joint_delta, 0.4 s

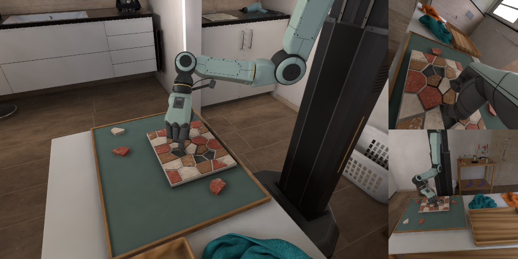R joints 23 3 94 37 -90 -77, 507 -40 45, 1 1 -100, 55 84 1, 31, tips 19 22 148, 20 91 150, 8 53 89, -13 48 79. Torso joints 693. Base. Camera 713 590 554, -30 -77 -57, -93 37 -1

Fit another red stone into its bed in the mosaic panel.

R436445606462551661503t500498500i500501500m500500500r500500501 B500500500
